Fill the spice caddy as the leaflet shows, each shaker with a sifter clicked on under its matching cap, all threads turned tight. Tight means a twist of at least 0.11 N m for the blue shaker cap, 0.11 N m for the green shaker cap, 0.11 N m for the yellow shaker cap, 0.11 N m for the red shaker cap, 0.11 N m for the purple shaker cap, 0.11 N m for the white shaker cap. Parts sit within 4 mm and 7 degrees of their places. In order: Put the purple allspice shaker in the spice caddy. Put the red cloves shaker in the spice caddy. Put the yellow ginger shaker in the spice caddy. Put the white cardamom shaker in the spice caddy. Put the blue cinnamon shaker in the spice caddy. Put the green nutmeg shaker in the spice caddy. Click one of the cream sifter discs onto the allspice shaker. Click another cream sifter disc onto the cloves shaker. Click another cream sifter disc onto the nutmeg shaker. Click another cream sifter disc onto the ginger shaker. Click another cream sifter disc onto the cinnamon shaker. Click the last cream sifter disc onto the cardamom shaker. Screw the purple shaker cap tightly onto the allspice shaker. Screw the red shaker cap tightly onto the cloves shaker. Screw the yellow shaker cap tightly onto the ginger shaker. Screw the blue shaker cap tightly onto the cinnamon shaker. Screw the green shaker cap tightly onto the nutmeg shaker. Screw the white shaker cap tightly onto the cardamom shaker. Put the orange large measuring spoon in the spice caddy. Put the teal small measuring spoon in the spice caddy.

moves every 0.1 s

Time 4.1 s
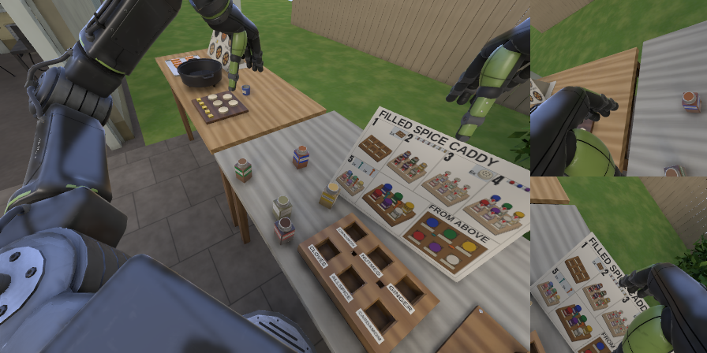C550 R576544319500600500546500589096t515488623i521606624m504606625r487607622l472604602e615524244 L490552370501600500454501411096t515512623i521394624m504394625r487393622l472396602e419547327 E528549

hold
hold
hold
E499500
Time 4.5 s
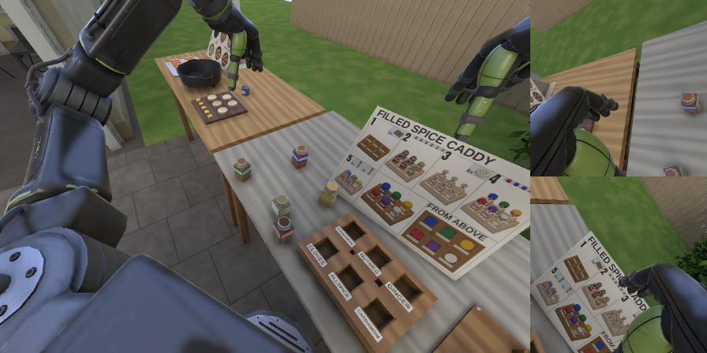C550 R575544319500600501546500589096t515488623i521606624m504606625r487607622l472604602e614524245 L490552370501600500454501411096t515512623i521394624m504394625r487393622l472396602e418547328 E528549

E486500
E459501
L501498497 E425503
E397504
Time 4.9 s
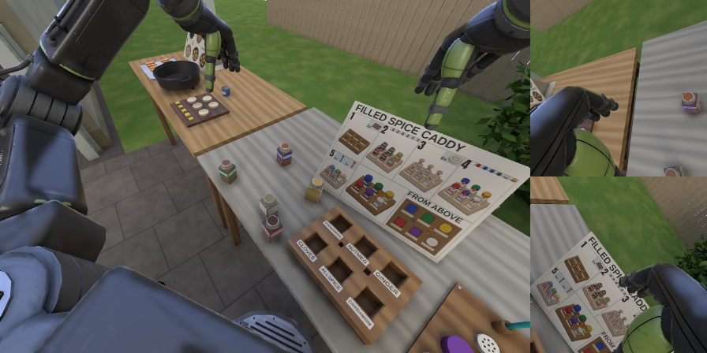C550 R562544329500600500533500594096t515488623i521606624m504606625r487607622l472604602e611524260 L470552367501600500467501406096t515512623i521394624m504394625r487393622l472396602e405547315 E520549

E385504
E392504
E418503
hold
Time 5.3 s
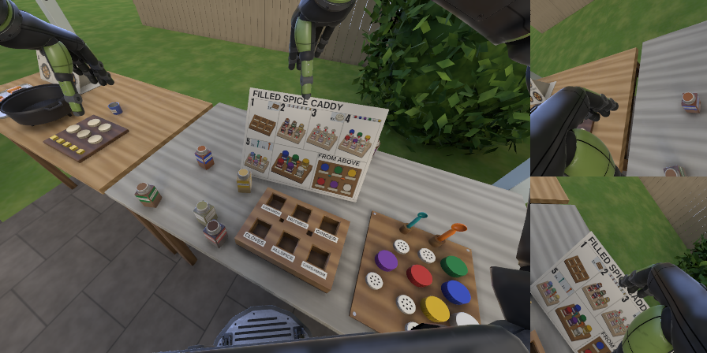C551 R512544346500600500488500599096t515488623i521606624m504606625r487607622l472604602e586523306 L412552340500600501512501401096t515512623i521394624m504394625r487393622l472396602e377546264 E493550

hold
hold
R502499499
hold
hold
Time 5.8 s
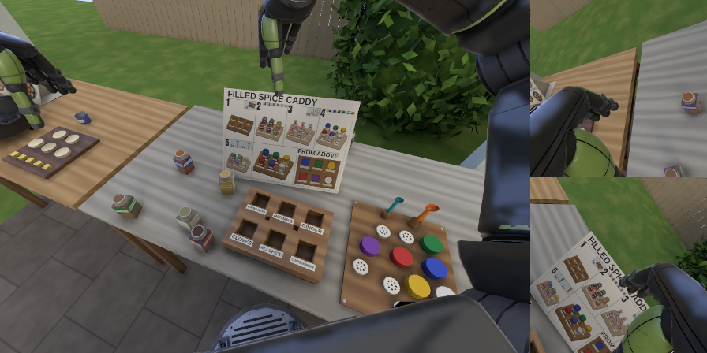C551 R503544346500600500480500598096t515488623i521606624m504606625r487607622l472604602e580523312 L404551333500600501519501402096t515512623i521394624m504394625r487393622l472396602e374546255 E489550

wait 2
Ri501500500r500495501
Rm501500500r500472499l501485506
Ri502500500m502500500r501440477l505454502
Rr502441452l507436478
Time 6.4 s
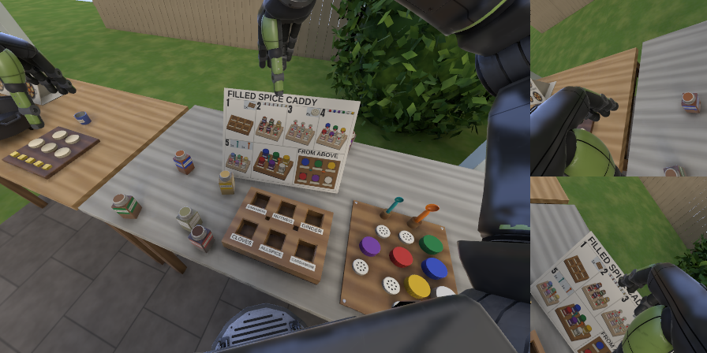C551 R503544346500600500480500598096t515488623i523605624m505606625r485560612l473573609e580523312 L404551333500600501519501402096t515512623i521394624m504394625r487393622l472396602e374546255 E489550

Rr504465447l506452454
Rr502491466l504479458
Rl501499476
Rr500500497
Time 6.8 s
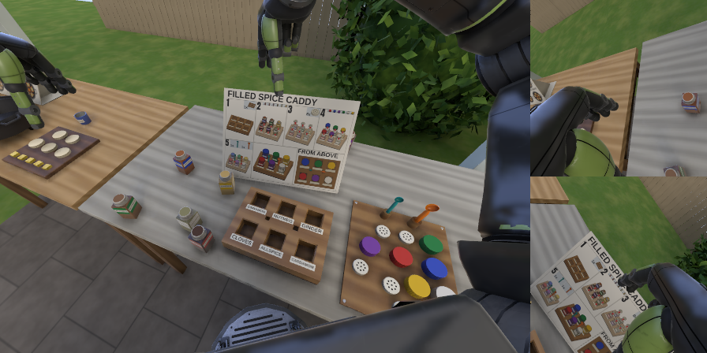C551 R503544346500600500481500598096t515488623i523606624m506606625r490540567l478538562e580523312 L404551333500600501519501402096t515512623i521394624m504394625r487393622l472396602e374546255 E489550

R506499500500501501500t500509501i501488501m500491500l501501497
R518500505500503503500t500512501i501485501m500488500
R532501510499505505500t500513501i500487500m500488500
R544502515499506507500t500512500i500496500m500488500
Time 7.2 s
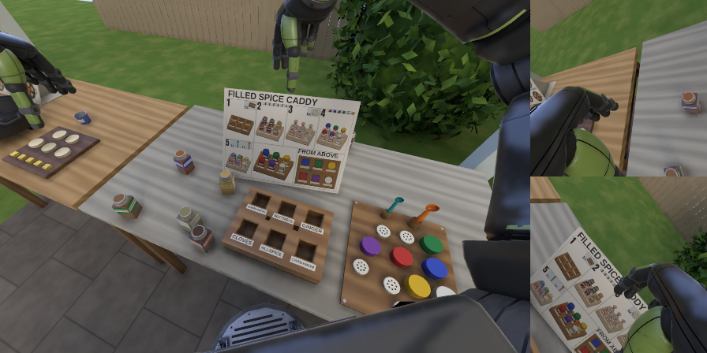C551 R512544349495600500486500599077t515500624i524590625m506594625r490540566l479539560e586526311 L404552333500600501519501402096t515512623i521394624m504394625r487393622l472396602e375546255 E489550

R550504518499507508500t500506500i500495500m500495500
R552506520499508509500t500505500m500495500
R551506520500508509500t500504500i500498500m500499500r500500499l500500499e536518480
R551507520500509508500t501516499i499494500m500493499r500500498l500500498e532516479
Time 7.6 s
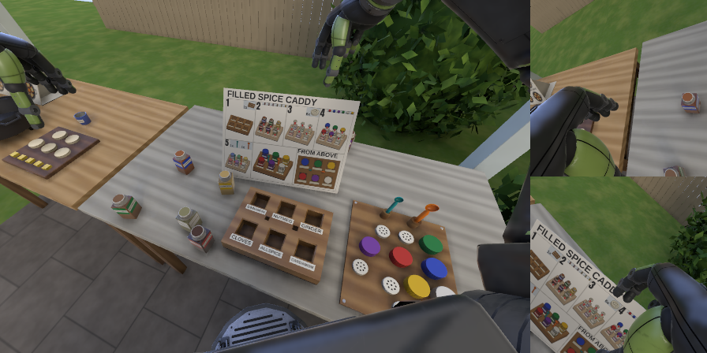C551 R533547359481598500497499600066t515507624i524587625m506588625r490540566l479539560e602534304 L404551333500600501519501402096t515512623i521394624m504394625r487393622l472396602e374546255 E489550

R550509520500509508500t500503500i500498500m500498500r500500499l500500499e528517480
R549511522500508509500t500497500i500499500r500500501e524517481
R548512523501508509500i500502500r500500501l500500501
R547515523501508508500i500502500
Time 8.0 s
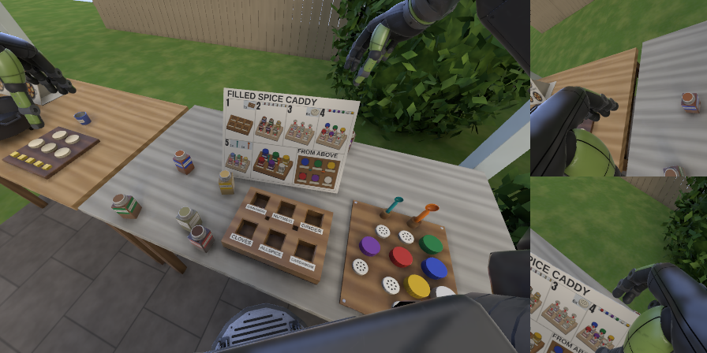C551 R554552369469595503510500600063t515508624i524585625m506586625r490540566l478539559e613542295 L404551333500600501519501402096t515512623i521394624m504394625r487393622l472396602e374546255 E489550

R546516523501509508500
R544519523502509508500
R542521524502508508500
R541524524502508508500
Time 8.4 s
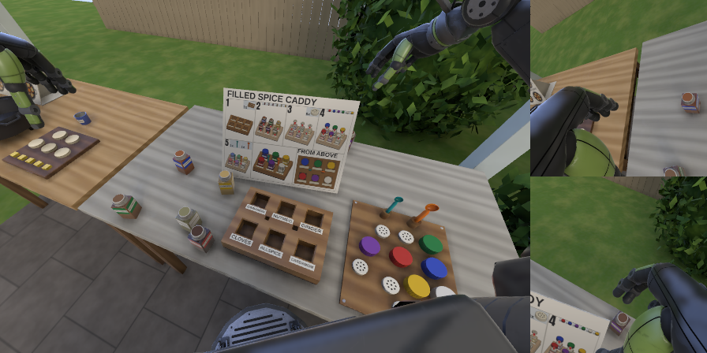C551 R572561380458590509522500598064t515507624i524586625m506586625r490540566l478539560e618548289 L404551333500600501519501402096t515512623i521394624m504394625r487393622l472396602e374546255 E489550

R538527525503509508500
R534531525503509508500
R530535525503509508500
R525539524503509508500e500510501
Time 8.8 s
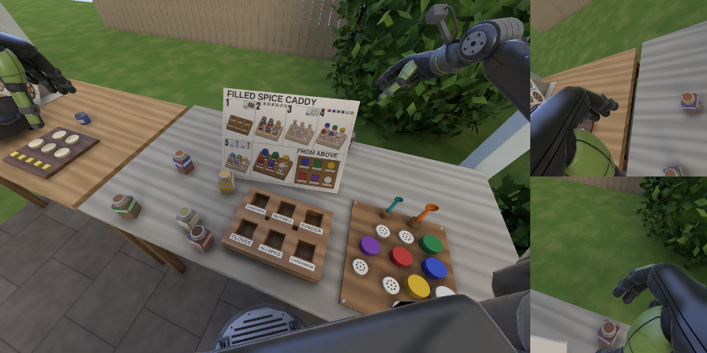C551 R586575392449584518534500594064t515507624i524586625m506586625r490540566l478539560e620553287 L404551333500600501519501402096t515512623i521394624m504394625r487393622l472396602e374546255 E489550

R519542523504508508500e498509504
R513544522504508508500e495513506
R506548519504509508500
R499550516504509507500
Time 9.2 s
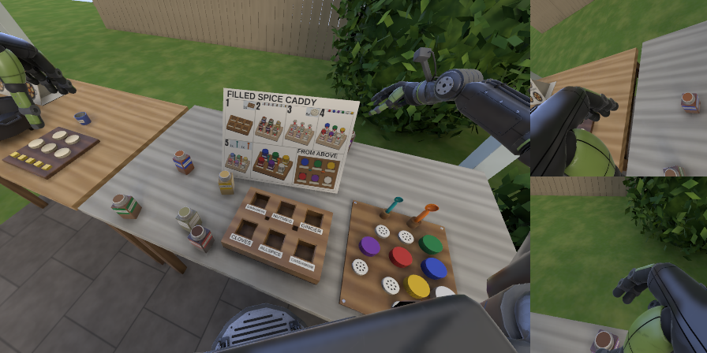C551 R591596402442576529546500589064t515507624i524586625m506586625r490540566l478539560e618559289 L404551333500600501519501402096t515512623i521394624m504394625r487393622l472396602e374546255 E489550

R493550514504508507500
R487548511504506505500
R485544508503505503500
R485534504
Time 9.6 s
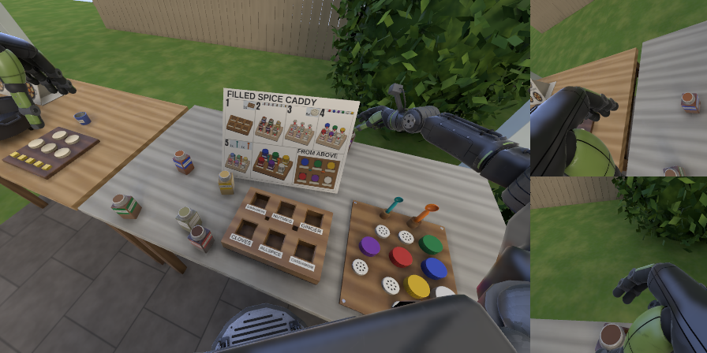C551 R586616407440571537553500585064t515507624i524586625m506586625r490540566l478539560e614567293 L404551333500600501519501402096t515512623i521394624m504394625r487393622l472396602e374546255 E489550

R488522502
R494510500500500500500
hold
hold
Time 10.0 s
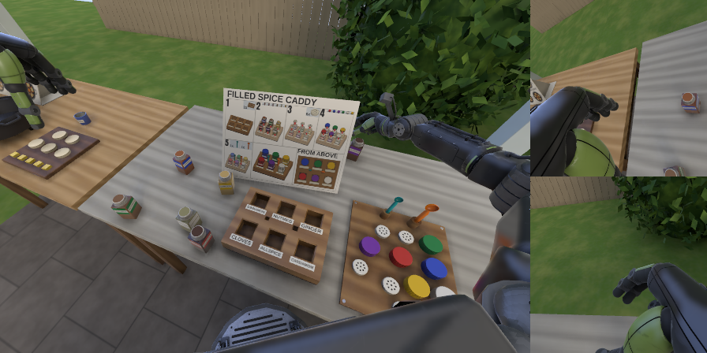C551 R584620408440571537553500585064t515507624i524586625m506586625r490540566l478539560e612570295 L404551333500600501519501402096t515512623i521394624m504394625r487393622l472396602e374546255 E489550

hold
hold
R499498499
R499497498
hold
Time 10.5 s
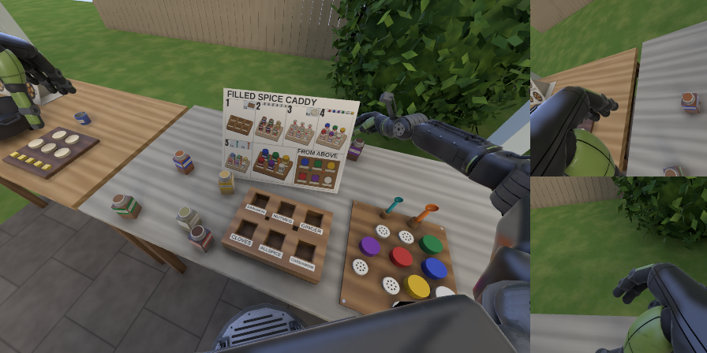C551 R584620407440571537553500585064t515507624i524586625m506586625r490540566l478539560e612570295 L404551333500600501519501402096t515512623i521394624m504394625r487393622l472396602e374546255 E489550

hold
hold
R503495491
R506493483500499500500e512491488
R508495477
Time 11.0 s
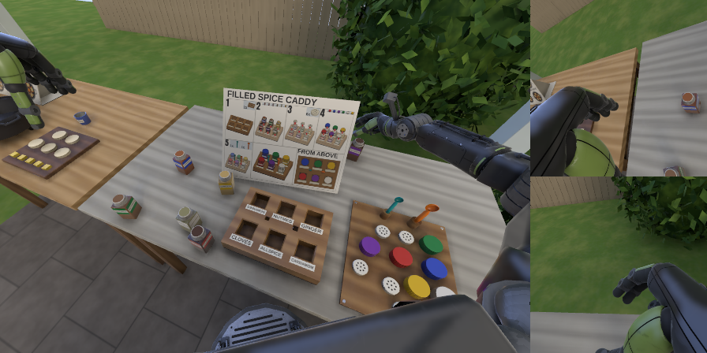C551 R585619404440571537552500585064t515507624i524586625m506586625r490540566l478539560e615568292 L404551333500600501519501402096t515512623i521394624m504394625r487393622l472396602e374546255 E489550

R507498475500498500500
R507503477500498500500
R505504483
R502503490
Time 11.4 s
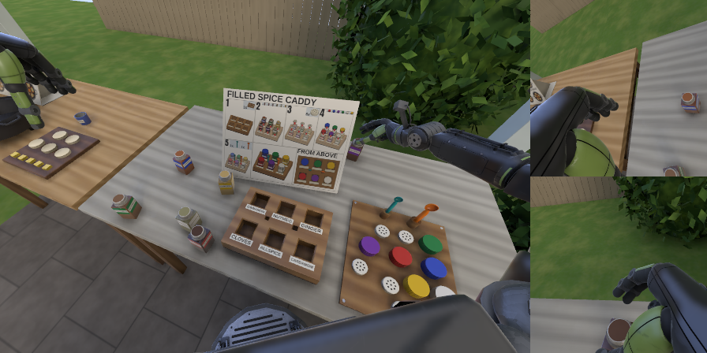C551 R588620396439571536551500586064t515507624i524586625m506586625r490540566l478539560e620566285 L404551333500600501519501402096t515512623i521394624m504394625r487393622l472396602e374546255 E489550

hold
hold
hold
R499506500t500506500i500495500m501495500
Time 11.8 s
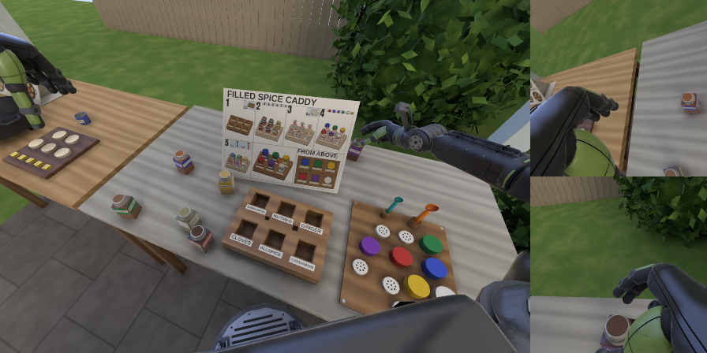C551 R588620395439571536551500586064t515507624i524586625m506586625r490540566l478539560e621566284 L404551333500600501519501402096t515512623i521394624m504394625r487393622l472396602e374546255 E489550

R500513501
R499517500i500495500m500495500
R500517499501501500500t500504500i500495500m500495500
R499516499t500504500i500495500m500495500
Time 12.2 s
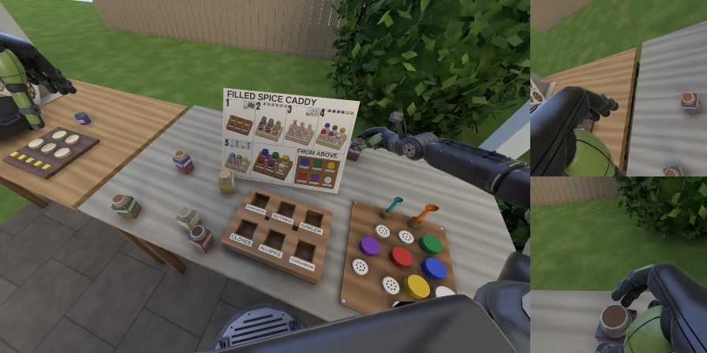C551 R588628395439571536551500586051t515514624i524579625m506580625r490540566l478539560e619569286 L404551333500600501519501402096t515512623i521394624m504394625r487393622l472396602e374546255 E489550

R500513499t500504500i500495500m500495500
R500507499500500500500t500504500i500495500m500495500
Rt500504500i500495500m500495500
Rt500504500i500495500m500500499
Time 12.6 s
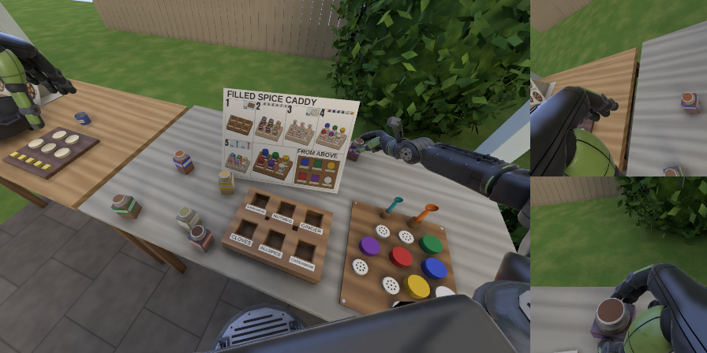C551 R588631395439570537551500586042t515517624i524574626m506574626r490540566l478539560e618570287 L404551333500600501519501402096t515512623i521394624m504394625r487393622l472396602e374546255 E489550

Rt500501500i500499500m500499500
Rt501512498i500495499m500494498r500500499l501500499
R499497498t502524495i499489498m499488497r500500497l501500497
R501487498t503531491i498484496m499485495
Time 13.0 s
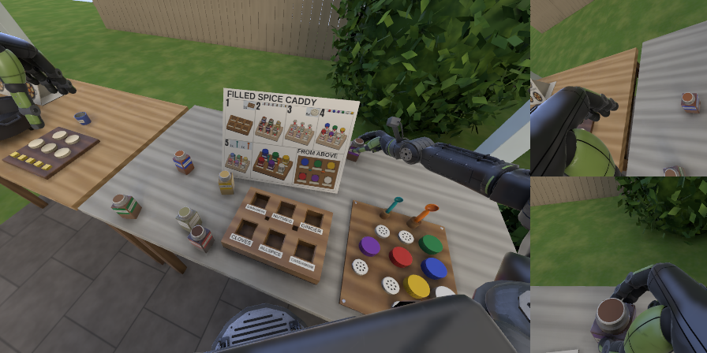C551 R588631395439571536551500586039t515520624i524573625m506574625r490540564l479539558e618570287 L404551333500600501519501402096t515512623i521394624m504394625r487393622l472396602e374546255 E489550

R503475496r500500497
R507463487500499500500t503531491i498483496m500484495r500500497l501500497
R510457476500498500500
R510458464500495500500r500500497
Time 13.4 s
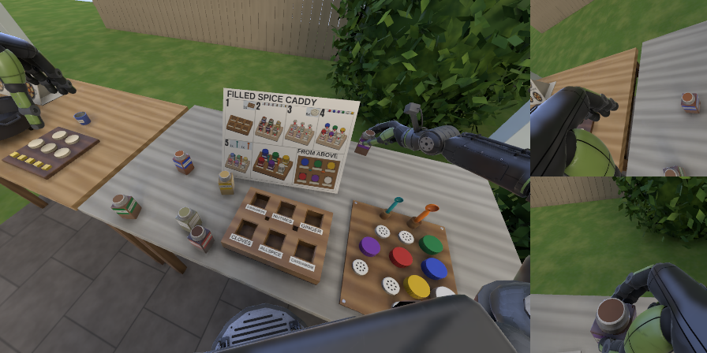C551 R592616388439571535550500587038t515520624i523573625m506573625r490540561l479539555e624564279 L404551333500600501519501402096t515512623i521394624m504394625r487393622l472396602e374546255 E489550

R506465456500492501500t503531490r500501497l500500498
R500472451500490501500
R493479449500489500500
R483485449500489500500r500501498l500501498
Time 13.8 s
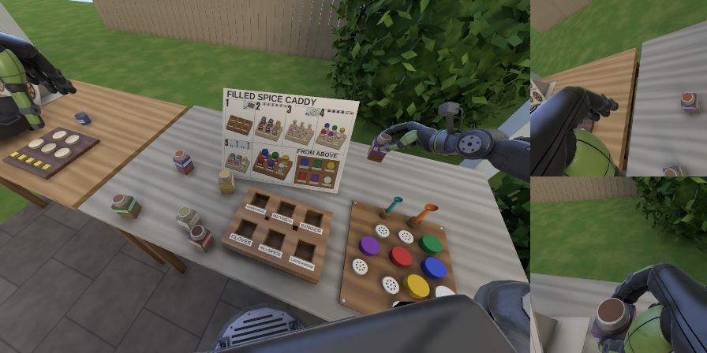C551 R591605368434571526537499593038t515520624i523573625m507573625r490541558l479539553e630555262 L404551333500600501519501402096t515512623i521394624m504394625r487393622l472396602e374546255 E489550

R475489450500490500500
R467494454500490501500e504489472
R461497459500490501500r499501499l500501499e502493479
R456499465500490500500e500496491
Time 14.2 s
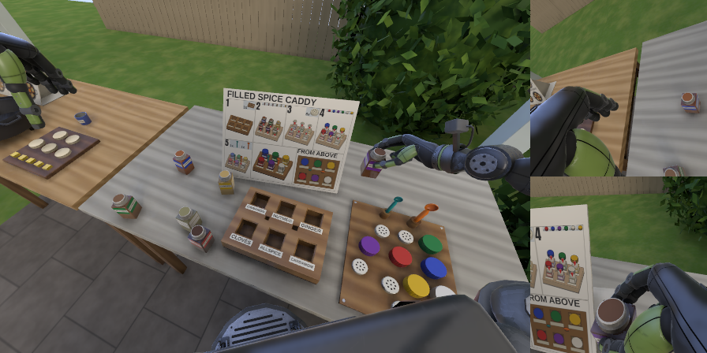C551 R577603349431570517523499597038t515520624i523573625m507573625r490542557l478541551e632549250 L404551333500600501519501402096t515512623i521394624m504394625r487393622l472396602e374546256 E489550

R452500469500490500500
R449501474500490500500r500501499l500501500
R447503478499490500500
R447505481499490500500
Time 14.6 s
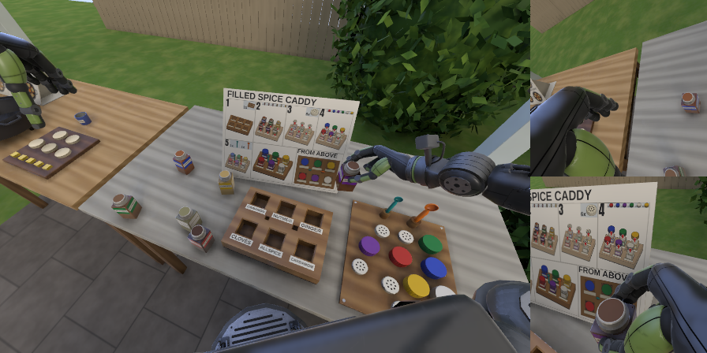C551 R556605338430571506509500600038t515520624i523573625m507573625r490543556l478542551e632549252 L404551333500600501519501402096t515512623i521394624m504394625r487393622l472396602e374546256 E489550

R446505484500490501500
R445506486501491501500
R445507488500491500500
R446507490500490500500
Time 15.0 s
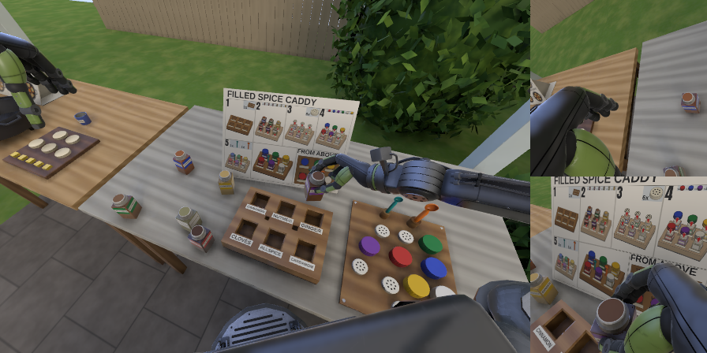C551 R532608332429571496495500600038t515520624i523573625m507573625r490543556l478542551e630557266 L404551333500600501519501402096t515512623i521394624m504394625r487393622l472396602e374546255 E489550

R446508490500490500500
R447509490500491500500e478523544
R449510490501492500500
R459509491501494500500
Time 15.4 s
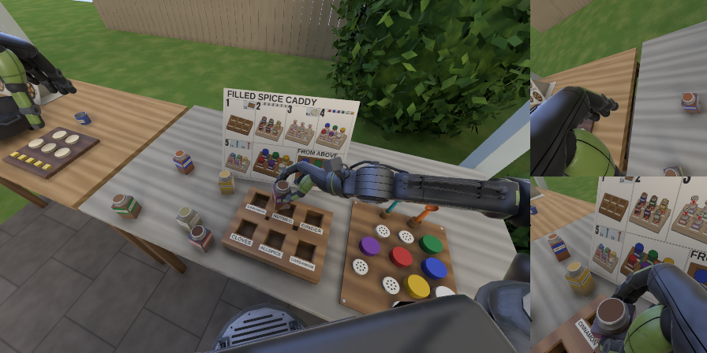C551 R510613328430570487482500598038t515520624i523573625m507573625r490543556l478542551e621567284 L404551333500600501519501402096t515512623i521394624m504394625r487393622l472396602e374546255 E489550

R470508491
R484503495
hold
hold
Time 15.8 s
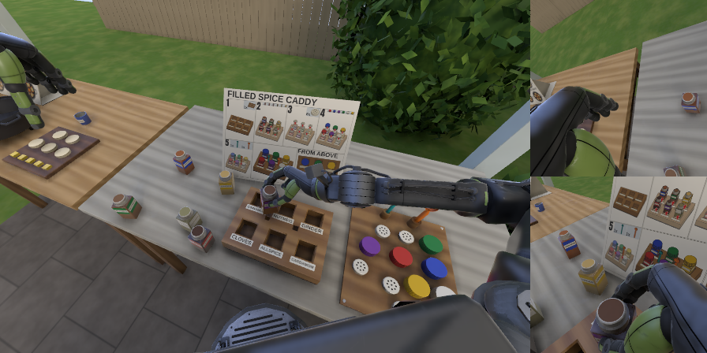C551 R504615326430571487481500598038t515520624i523573625m507573625r490543556l478542551e616573289 L404551333500600501519501402096t515512623i521394624m504394625r487393622l472396602e374546255 E489550

hold
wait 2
R501500499
R502500499
hold
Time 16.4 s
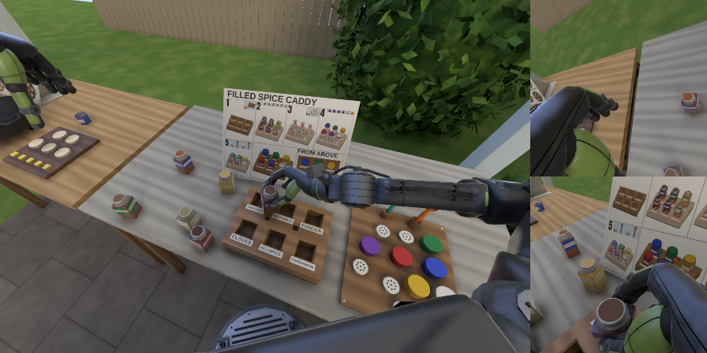C551 R504615326430570487481500598038t515520624i523573625m507573625r490543556l478542551e616573289 L404551333500600501519501402096t515512623i521394624m504394625r487393622l472396602e374546255 E489550

R501499499
hold
hold
B499502497
B498508487
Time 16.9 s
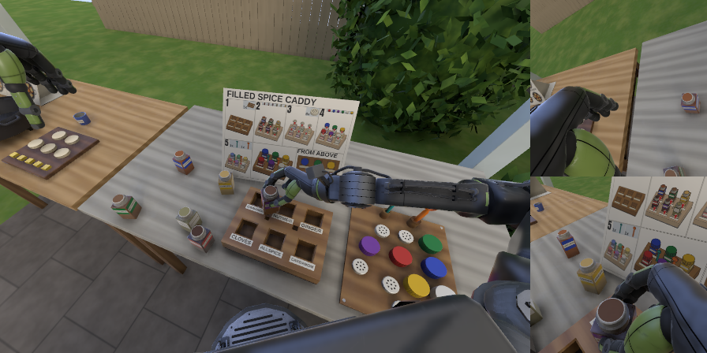C551 R504615326430570487481500598038t515520624i523573625m507573625r490543556l478542551e616573289 L404551333500600501519501402096t515512623i521394624m504394625r487393622l472396602e374546254 E489550

B497518472
B495527458
B494535447
B493541438
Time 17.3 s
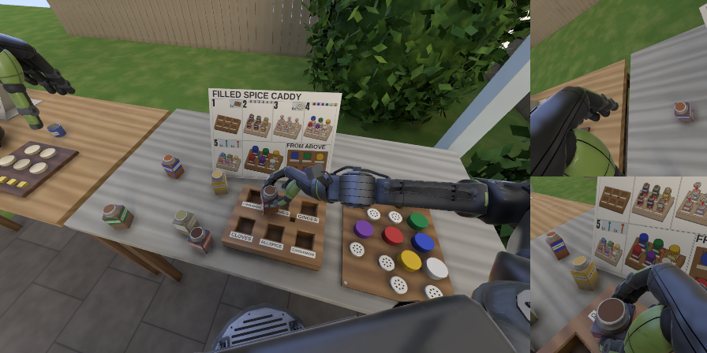C551 R504615326430570487481500598038t515520624i523573625m507573625r490543556l478542551e616573293 L403551333500600501519501402096t515512623i521394624m504394625r487393622l472396602e375546252 E489550

B493546431
B493548426
B493549425
B493547428
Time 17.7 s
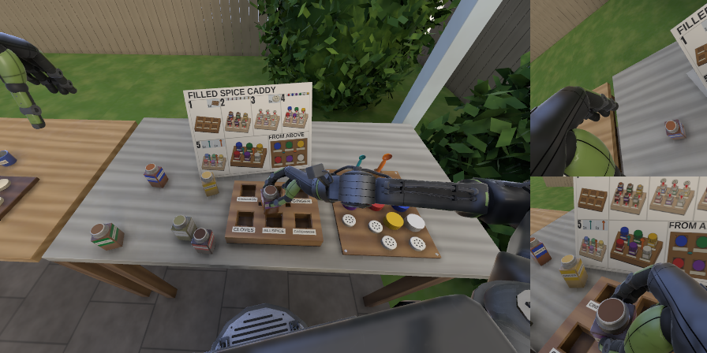C551 R504615327430570487481500598038t515520624i523573625m507573625r490543556l478542551e617573294 L404551333500600501519501402096t515512623i521394624m504394625r487393622l472396602e376546253 E489550

B494543433
B495538441
B495532451
B496524464
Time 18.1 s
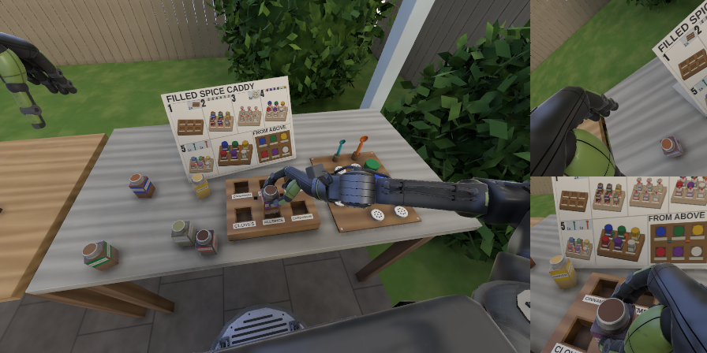C551 R505615327430571487481500598038t515520624i523573625m507573625r490543556l478542551e617573292 L404552333501600501519500402096t515512623i521394624m504394625r487393622l472396602e376546255 E489550

B497514478
B499505491
hold
hold
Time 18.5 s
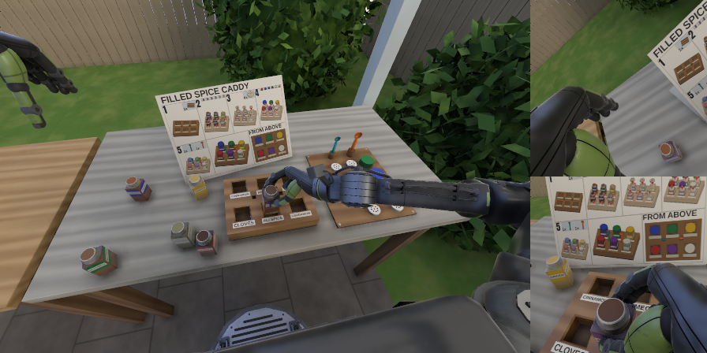C551 R505615327430570487481500598038t515520624i523573625m507573625r490543556l478542551e616573289 L404551333500600501519501402096t515512623i521394624m504394625r487393622l472396602e374546256 E489550

hold
hold
Rt502531491i499484496
hold
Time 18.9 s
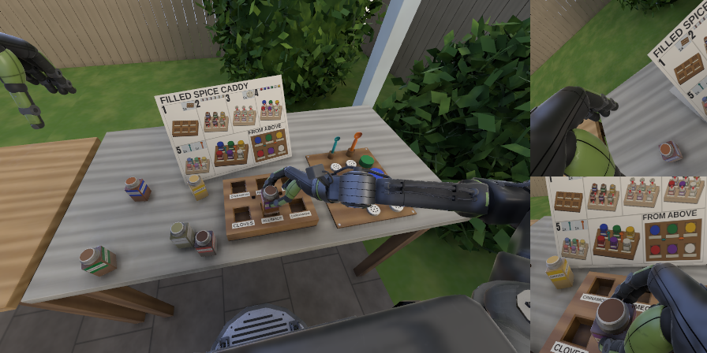C551 R504615326430571487481500598038t515520624i524573625m507573625r490543556l478542551e616573289 L404551333500600501519501402096t515512623i521394624m504394625r487393622l472396602e374546255 E489550

hold
hold
R501502502500501500500
R501506504
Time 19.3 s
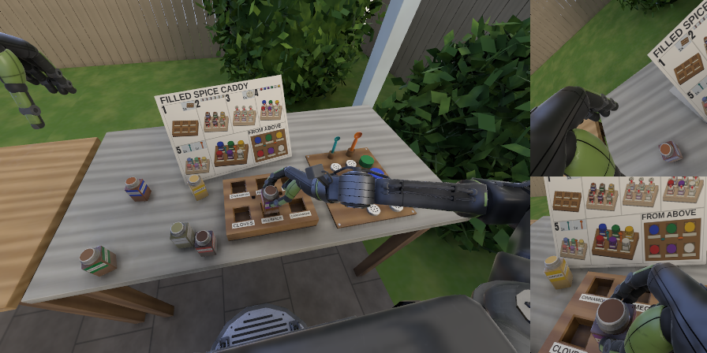C551 R504616327430571487481500598038t515520624i524573625m507573625r490543556l478542551e616573289 L404551333500600501519501402096t515512623i521394624m504394625r487393622l472396602e374546255 E489550

R501510504500502499500
R501512501
R500515499
R500517499
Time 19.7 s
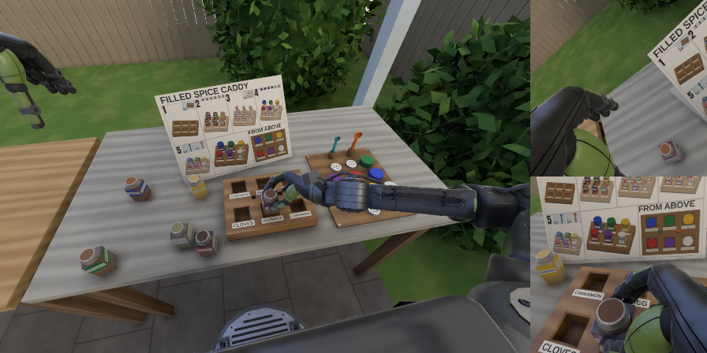C551 R504622328431571488483500599038t515520624i524573625m507573625r490543556l478542551e615576289 L404551333500600501519501402096t515512623i521394624m504394625r487393622l472396602e374546255 E489550

R501518499
R501516499
R500509499
hold
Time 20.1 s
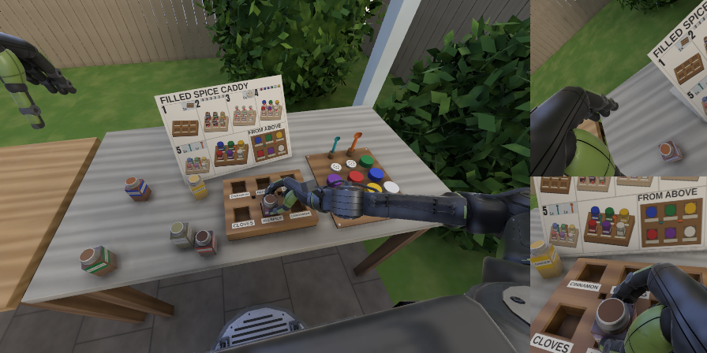C551 R504628328431571488483500599038t515520624i524573625m507573625r490543556l478542551e614580288 L404551333500600501519501402096t515512623i521394624m504394625r487393622l472396602e374546255 E489550

R501500499500501500500
hold
hold
R500499499t503524494i499488497m499488496
Rt501508499i500496499m500496499
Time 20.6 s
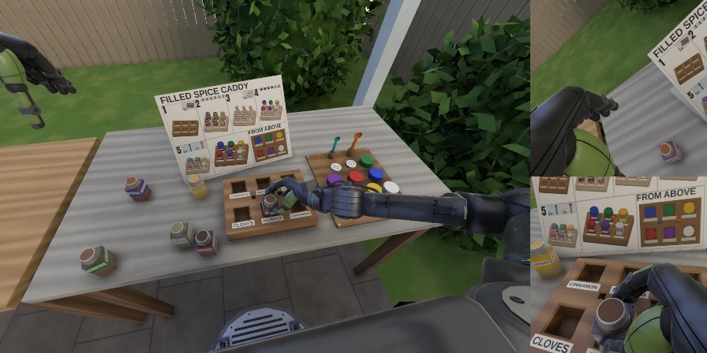C551 R505628328431571488484500599039t515520624i524573625m507573625r490543556l478542551e614580288 L404551333500600501519501402096t515512623i521394624m504394625r487393622l472396602e374546255 E489550

R500498499t500499500i500501500m500501500
Rt500497500i500503500m500503500
R500494499t500496500i500505500m500505500
R500490499t500486500i500515500m500515500r500500503l501498502
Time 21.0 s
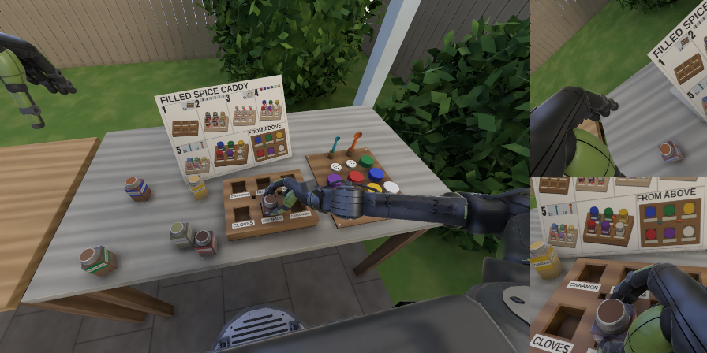C551 R504627328431571488484500599045t515516624i524576625m507576625r490543556l478542551e614580288 L404551333500600501519501402096t515512623i521394624m504394625r487393622l472396602e374546255 E489550

R501484499t500489500i500511500m500511500r500499504l500499503
R498479498501500499500t500493500m500507500r500498507l501498506
R488482492501500496500r500499504l500499504e491495514
R477488485501500492500t500501500r500501504
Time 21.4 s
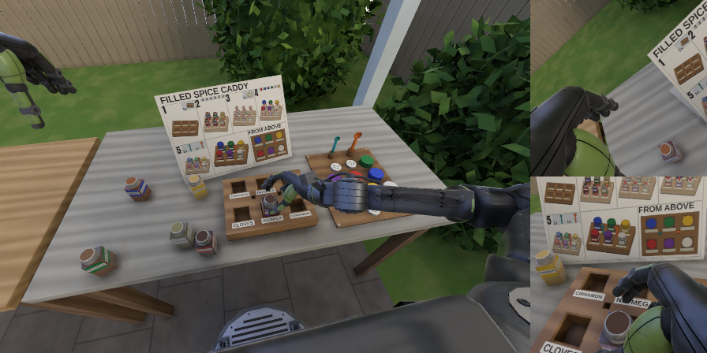C551 R502620327432573489484500599066t515506625i524587625m507587625r490541562l478540556e613577291 L404551333500600501519501402096t515512623i521394624m504394625r487393622l472396602e374546255 E489550

R469492482502500488500r500500502l500500502
R467494481502501485500r500500502
R467495480503501483500
R467496480503501482500r500499501l501500501e434504540
